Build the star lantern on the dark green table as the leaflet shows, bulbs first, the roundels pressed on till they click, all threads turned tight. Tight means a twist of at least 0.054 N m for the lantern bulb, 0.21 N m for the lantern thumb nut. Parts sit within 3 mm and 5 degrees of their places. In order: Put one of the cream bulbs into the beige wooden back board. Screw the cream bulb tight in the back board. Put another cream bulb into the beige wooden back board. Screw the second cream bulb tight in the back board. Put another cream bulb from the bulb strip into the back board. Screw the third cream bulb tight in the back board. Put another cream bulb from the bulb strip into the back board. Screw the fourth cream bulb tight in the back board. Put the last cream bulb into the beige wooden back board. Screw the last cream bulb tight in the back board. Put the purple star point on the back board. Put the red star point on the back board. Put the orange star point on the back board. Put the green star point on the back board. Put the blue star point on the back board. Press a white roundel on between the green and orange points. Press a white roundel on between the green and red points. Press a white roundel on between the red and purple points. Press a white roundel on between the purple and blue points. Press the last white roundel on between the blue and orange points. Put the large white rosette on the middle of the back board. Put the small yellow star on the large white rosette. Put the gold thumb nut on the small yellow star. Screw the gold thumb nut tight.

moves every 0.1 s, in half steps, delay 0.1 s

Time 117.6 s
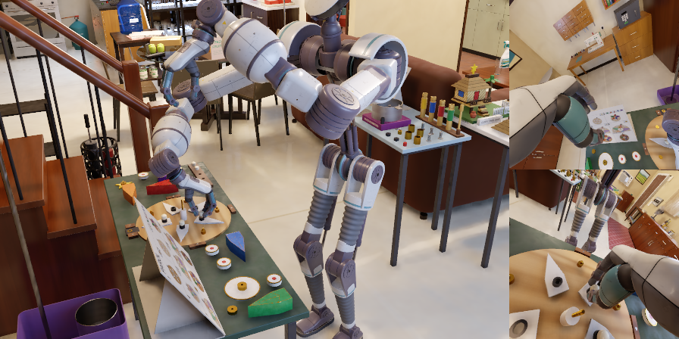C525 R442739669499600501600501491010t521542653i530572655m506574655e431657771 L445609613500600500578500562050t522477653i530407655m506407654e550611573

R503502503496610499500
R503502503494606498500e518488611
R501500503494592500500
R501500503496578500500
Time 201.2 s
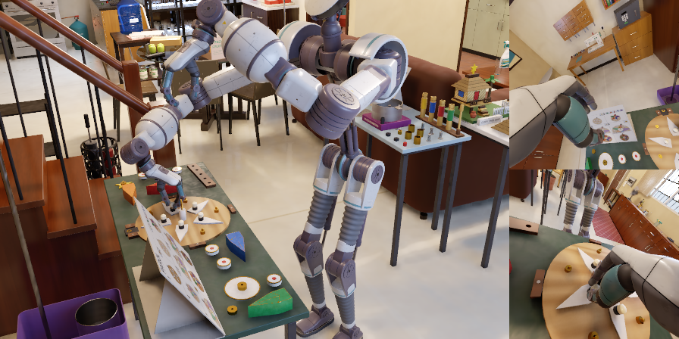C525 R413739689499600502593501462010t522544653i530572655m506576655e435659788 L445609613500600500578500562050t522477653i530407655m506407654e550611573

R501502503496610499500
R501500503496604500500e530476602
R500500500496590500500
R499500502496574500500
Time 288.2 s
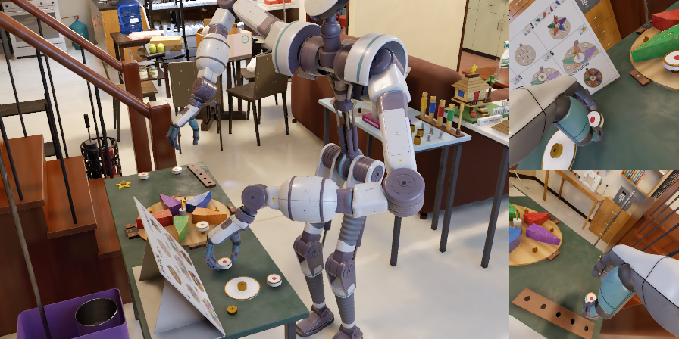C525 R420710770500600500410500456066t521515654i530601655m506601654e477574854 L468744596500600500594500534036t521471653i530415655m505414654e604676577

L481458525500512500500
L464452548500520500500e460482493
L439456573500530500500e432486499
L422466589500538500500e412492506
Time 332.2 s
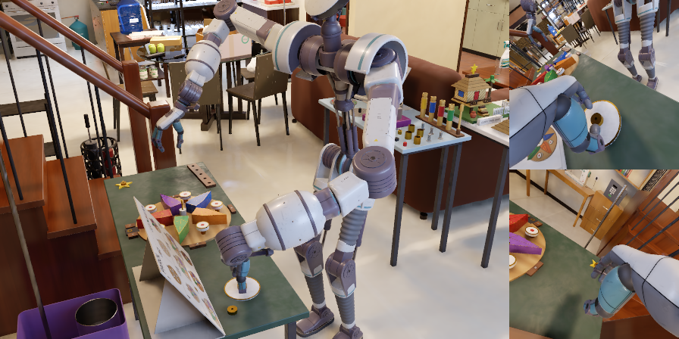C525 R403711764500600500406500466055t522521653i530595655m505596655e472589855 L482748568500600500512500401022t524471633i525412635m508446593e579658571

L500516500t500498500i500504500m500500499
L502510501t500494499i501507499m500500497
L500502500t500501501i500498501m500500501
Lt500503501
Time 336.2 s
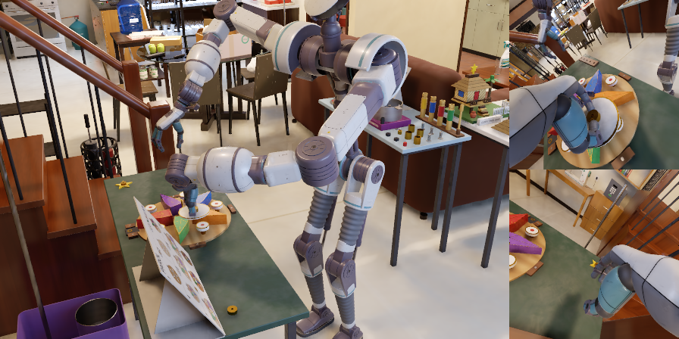C525 R403710764500600500406500466055t522521653i530595655m505596655e472589855 L435724652501600500512500401011t524465633i527422635m508444579e538653590

L444490603e434500558
L453498587e444504553
L468508558e463506539
L482516534
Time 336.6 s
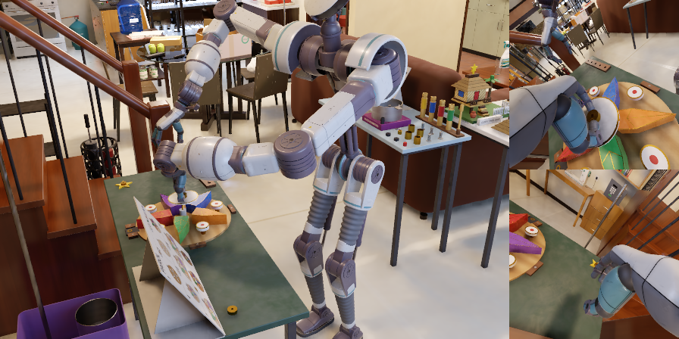C525 R403711764500600500406500466055t522521653i530595655m505596655e472589855 L425723670501600500512500401011t524465633i527422635m508444579e525654602

L492516514
L498512506
hold
L501504498
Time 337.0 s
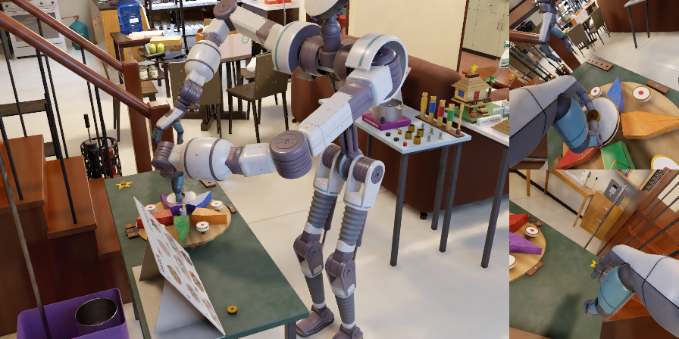C525 R403710764500600500406500466055t522521653i530595655m505596655e472589855 L424726672500600500512500401011t524465633i527422635m508444579e524655604

hold
hold
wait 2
L502500501502500501500
L502504501
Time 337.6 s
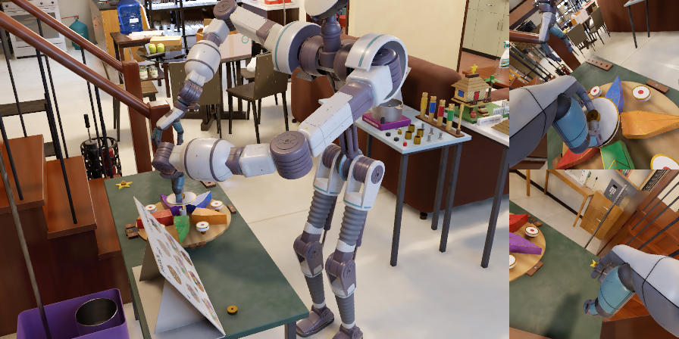C525 R403710764500600500406500466055t522521653i530595655m505596655e472589855 L424726672500600500512500401011t524465633i527422635m508444579e525656604

L501508498
L500508500
L500506500
hold
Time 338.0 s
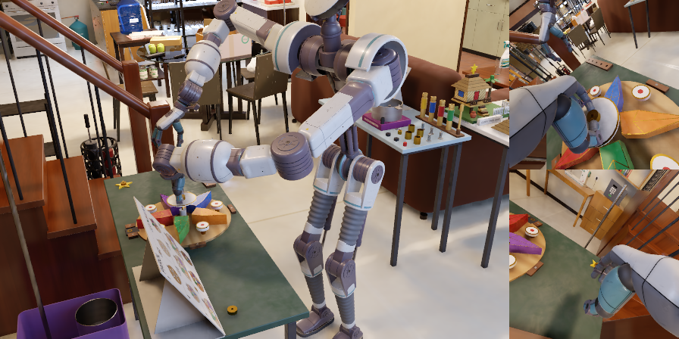C525 R403710764500600500406500466055t522521653i530595655m505596655e472589855 L424728672500600501512501401011t524465633i527422635m508444579e525657604

hold
hold
L500512500
L500526500
L502538501
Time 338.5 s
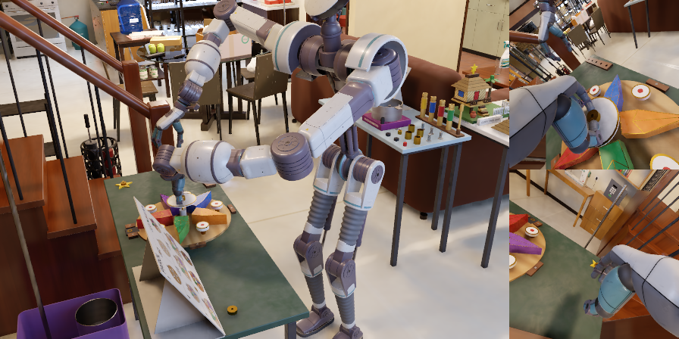C525 R403710764500600500406500466055t522521653i530595655m505596655e472589855 L424730672500600501512501401011t524465633i527422635m508444579e525658605

L500538500
L500530500
L500520500t501494498i501509495
L500510500
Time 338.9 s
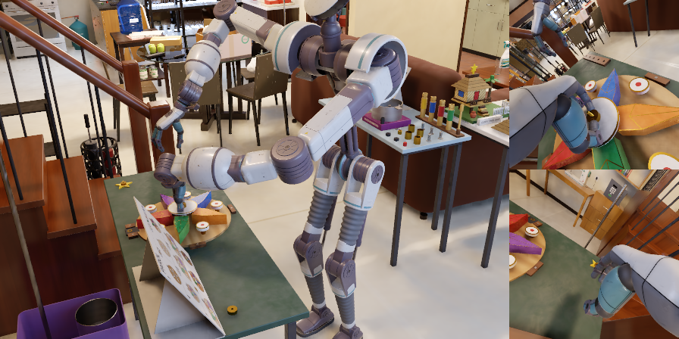C525 R403710764500600500406500466055t522521653i530595655m505596655e472589855 L424737672500600501512501401011t524465633i527422635m508444579e525662607

Le499496497
Li501508496
hold
hold
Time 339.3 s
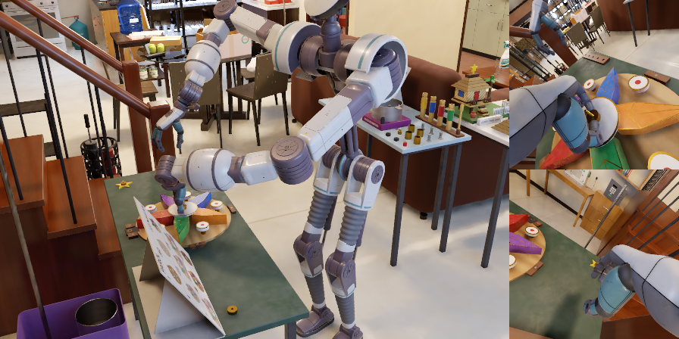C525 R403710764500600500406500466055t522521653i530595655m505596655e472589855 L424738672500600501512501401012t525465633i526422635m508444579e525661606

hold
Rt500496501i499505501m500494497
Rt499486502i496516502m501475484
Rt500476501i494523500m502466465
Rt501475499i493527497m503467449
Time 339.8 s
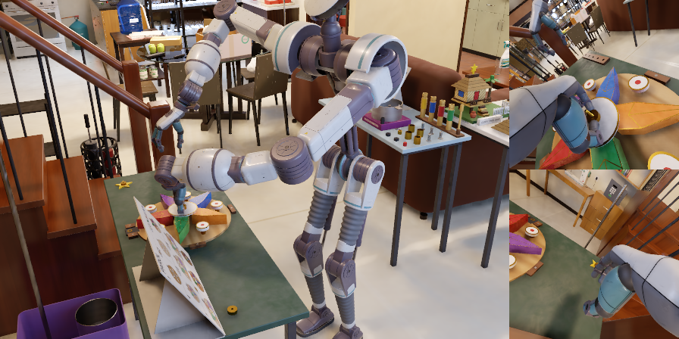C525 R403710764500600500406500466060t521512655i528606657m506579645e472589855 L424738672500600501512501401012t525465633i526422635m508444579e525661606

Rt501479497m502483457
Ri497510497m501494478
Rm500498492
Rm500500496
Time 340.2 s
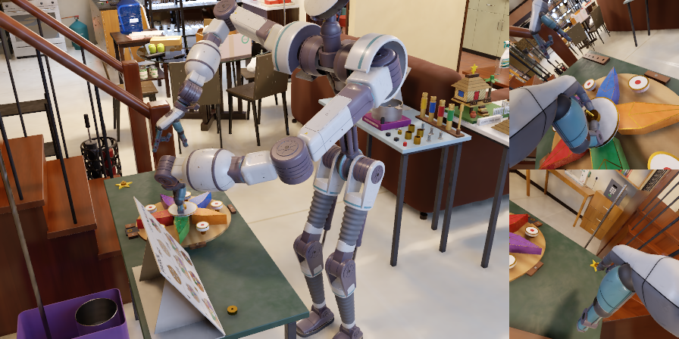C525 R403710764500600500406500466083t522488652i522627654m508554597e472589855 L424738672500600501512501401012t525465633i526422635m508444579e525661606

Rm500500496
hold
hold
R488506497500508500500t500506501i500497500 Lt500496499i501506498
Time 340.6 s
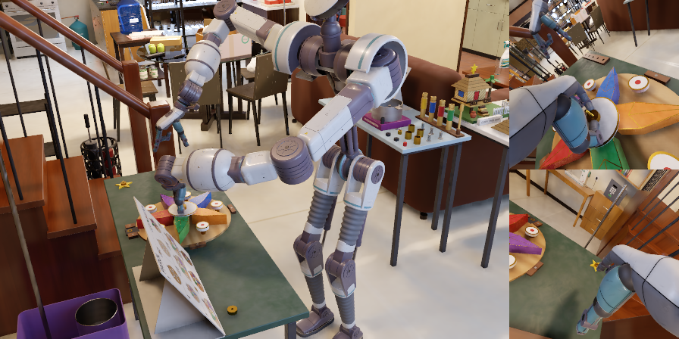C525 R403710764500600500406500466083t522487652i522626654m508554593e472589855 L424738672500600501512501401012t525465633i526422635m508444579e525661606

R474512494500520500500t500510501i500494500 Lt500499500i500501500
R454520490500536500500t500512501i500492500 Lt500501500i500499500
R441526487500548500500t500511500i500491499
R432532486500560500500t500511500i500491500 Lt500501499i500500499
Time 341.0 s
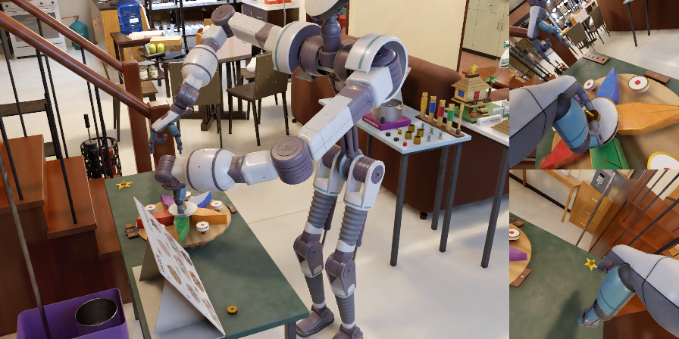C525 R395714762500600500401500490065t522499653i522616655m508554593e467601853 L424738672500600501512501401014t525466634i526420635m508444579e525661607

R429532485502568501500t499511500i499490500 Lt500501499i500499499
R429530485502574501500t500510499i500489497 Lt500504500i499497500
R431530483502576501500t500510493i501489491 L500496500t500509502i499491500m500501505
R431532483504576501500t501511486i502490486 L500484500t500507500m500500507
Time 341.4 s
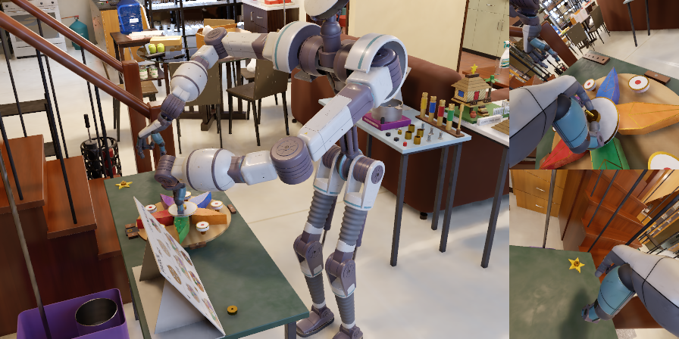C525 R380721760501600498409502542044t522513652i522601651m508554593e456626844 L424737672500600501512501401020t525470633i526416635m508444580e525661606

R433534484504576501500t502510483i503491484e451618412 L500470500498498499500t499502500m500500507
R431534483504576501500i503491489 L505450493498492499500i500499500m500500507
R431534485504574501500t501506493i501496495 L511436483500484500500m500501506
R435538485504574500500t500506497i500497499 L532438457500472500500t500499500m500501505e552466428
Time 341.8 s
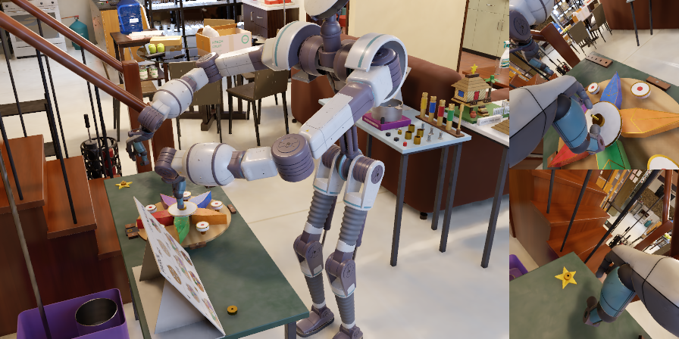C525 R365728757501600498445502583028t524523635i525590635m508554593e447649825 L425728671500600500518500402024t524473633i525411635m508445589e527656601

R438540484504572501500t500504498i500498500 L554446433500460500500m500501503e583464406
R440544483504566501500t500501499 L570458411500448500500e610466395
R449548486504558501500t500501500 L578470402503440499500m500500501e626468399
R467544491504540501500t500501500i500499500 L582478397503434499500
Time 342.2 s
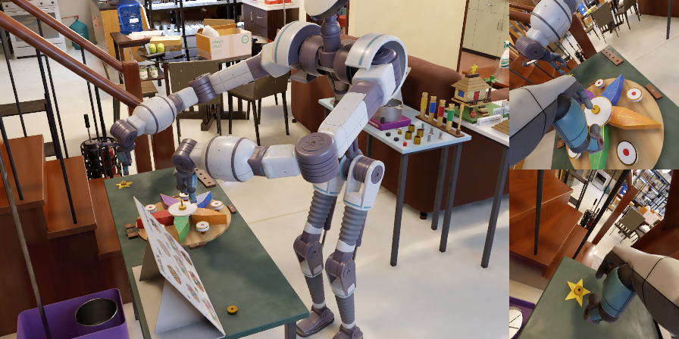C525 R353738754501600499491501600024t524527633i525588635m508554593e440663800 L438718653500600499552499415023t524472633i525412635m508446592e549649580

R484532498503524503500 L582482397502432501500
R495520502503512503500 L583484400500430500500
R499510502 L584486402500430500500
R498504499 L580486401500430500500e629486463
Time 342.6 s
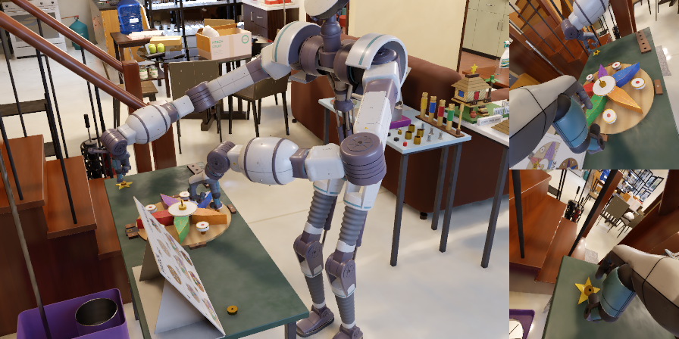C525 R351743754500600500502500600022t524528633i525587635m508554593e439666792 L456714631500600499588500452023t524472633i525412635m508446593e578644566

L581490399501432498500e622490473
L579488398501434498500e616494484
R500502500 L577488399498438499500e610494490
L570490410498448499500e592492496
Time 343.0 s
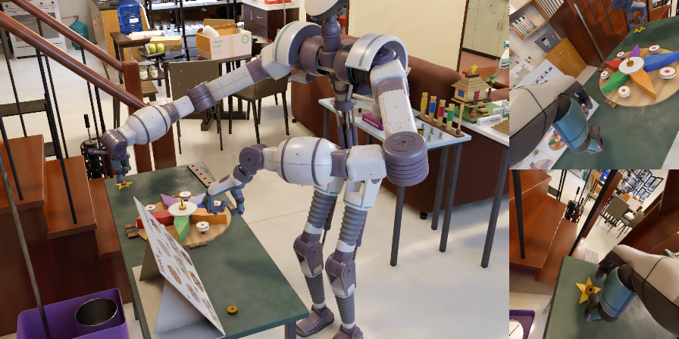C525 R350743754500600500502500600022t524528633i525587635m508554593e439666792 L473712609500600500600500499023t524472633i525412635m508446593e604642562

L560492425498458499500e574492497
L543494446499472497500
L527496464499482497500
L513498479498490499500
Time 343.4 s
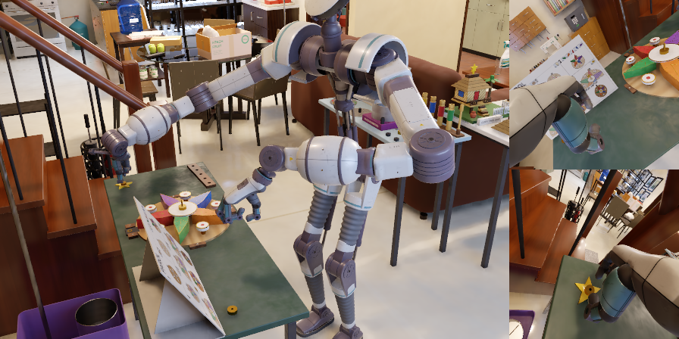C525 R351743754500600500502500600022t524528633i525587635m508554593e439667792 L483710597500600500597500522023t524472633i525412635m508446593e617640562

L506500490
L504502495
L501500496501500498500
hold
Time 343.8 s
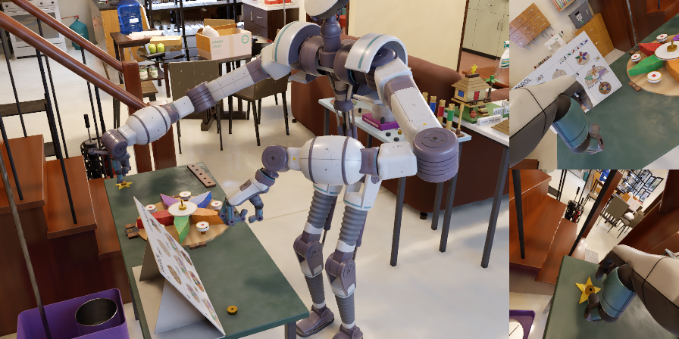C525 R350743754500600500502500600022t524528633i525587635m508554593e439667792 L485710595500600500597500524023t524472633i525412635m508446593e618640562

hold
L499500502
hold
R500502500t500501500i500498500
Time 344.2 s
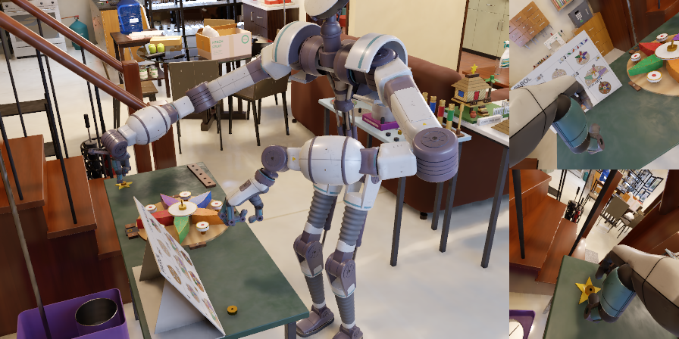C525 R350744754500600500502500600022t524528633i525587635m508554593e439667792 L484710595500600500597500524023t524472633i525412635m508446593e618640562

R500518500t500502500i500499500
R502534501t501504499i501495499m500500499
R502536501t500501500i500499500m501500500
R501526498i500499500m501500500 L500500500
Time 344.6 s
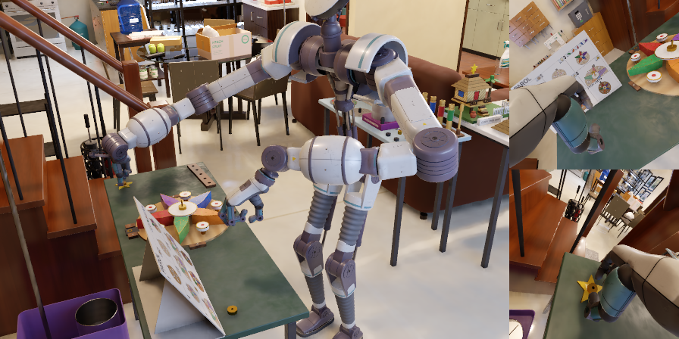C525 R351749754500600500502500600017t524531633i526584635m508554592e440669790 L484710595500600500597500524023t524472633i525412635m508446593e618640562

R500514500t501506499i501494498m500500498
R502508501t500501500i500499500m499500500
Rt500501500i500499500
R500502500i499504502
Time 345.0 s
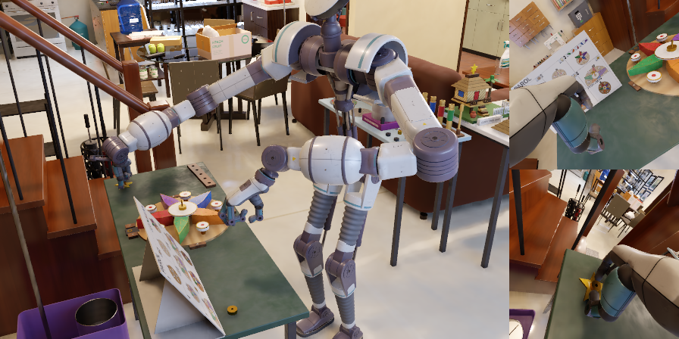C525 R351751754500600500502500600014t524533633i526581634m508554592e440670790 L485710595500600500597500524023t524472633i525412635m508446593e618640562

Rm500500501
Ri499504502
Ri499504502
hold
Rt500501500i500501501
R501502503t500505500i500496501
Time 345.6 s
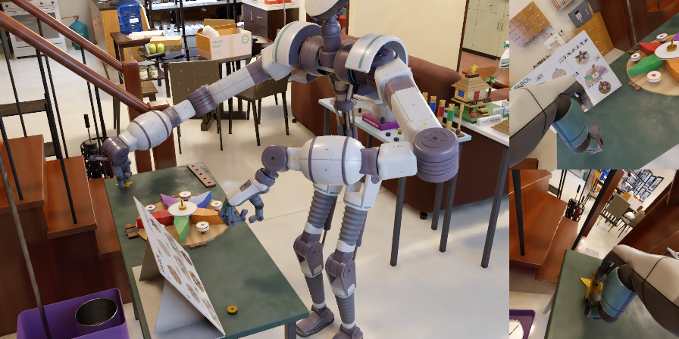C525 R351751754500600501502499600016t524533633i526583634m508554593e440670790 L485710595500600500597500524023t524472633i525412635m508446593e618640562

hold
R501502503i501496501
Rt500497500i501496501
R500502500i501496501
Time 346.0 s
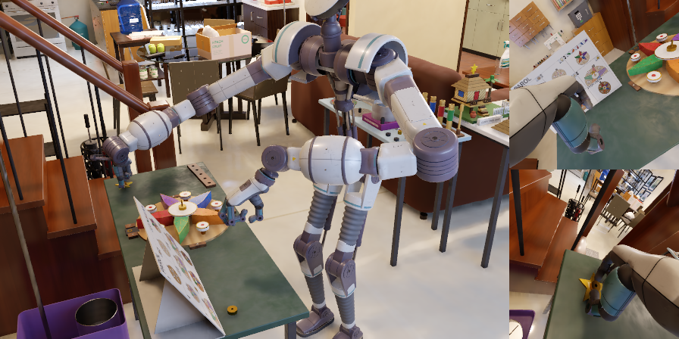C525 R351751754500600501502499600010t524536633i527579635m508554593e440669790 L485710595500600500597500524023t524472633i525412635m508446593e618640562

Ri500495500
Rt500501499i499500499m500500499
Rt500504499i500499499m500500497
Rt500507498i500498498m500499496
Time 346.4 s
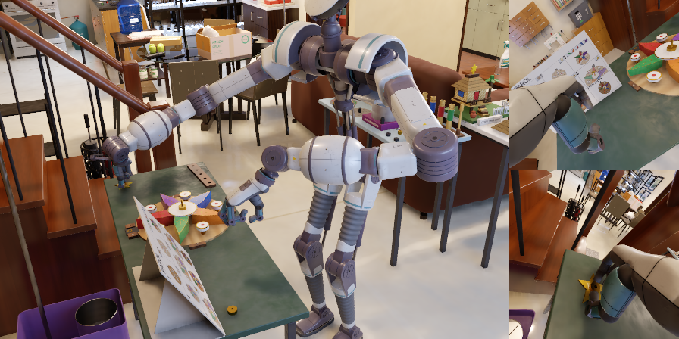C525 R351751754500600500502500600010t524534633i527576634m508554592e440670790 L485710595500600500597500524023t524472633i525412635m508446593e618640562

Rt500505499m500500496
Rt501505499i501495499m500500496
Rm500500496
Rm500500496
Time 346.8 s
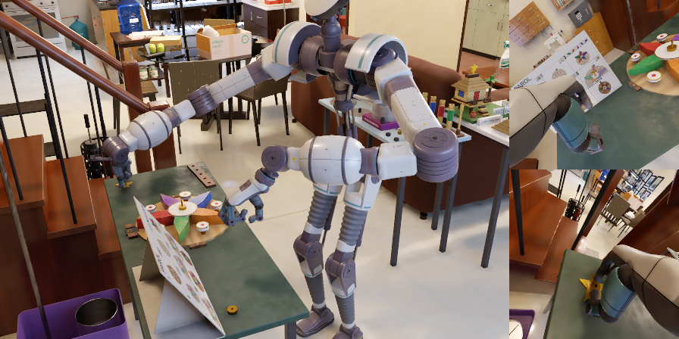C525 R351751754500600500502500600008t524536633i527576635m508554587e440669790 L485710595500600500597500524023t524472633i525412635m508446593e618640562

Rt500505498m500500496
R500500500
R501486498500498500500m501500496
R504470495500494500500
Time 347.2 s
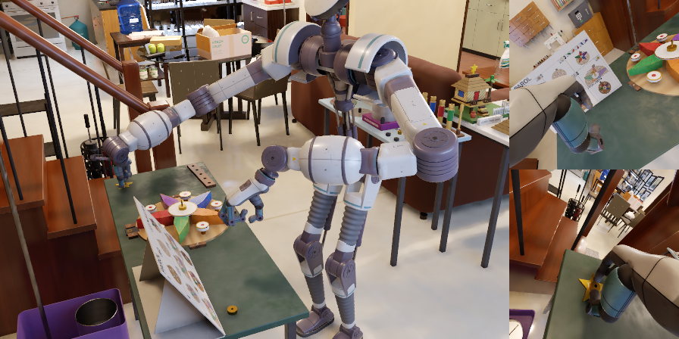C525 R351750754500600500502500600008t524536633i527576635m509554582e440669791 L485710595500600500597500524023t524472633i525412635m508446593e618640562

R521454478500484500500e499478534
R543450457498474499500m500501498e503478542
R563450433498462499500e507482542
R579456415501452498500e508488535
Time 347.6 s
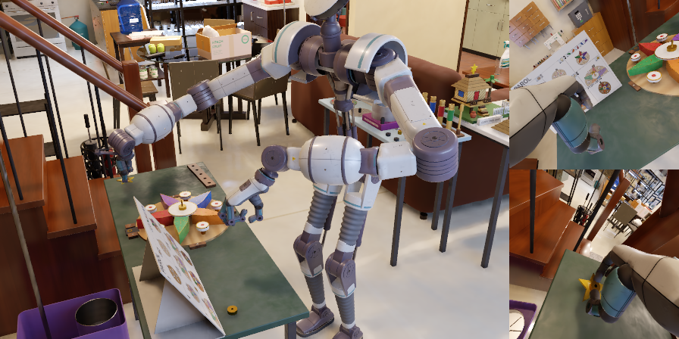C525 R359739746499600500483500599008t524537633i527576635m509555579e441665799 L484710595500600500597500524023t524472633i525412635m508446593e618640562

R590464404501446498500e506490528
R592472403501442498500e505492521
R591472401499440497500e503492514
R593474401499438497500e500494506
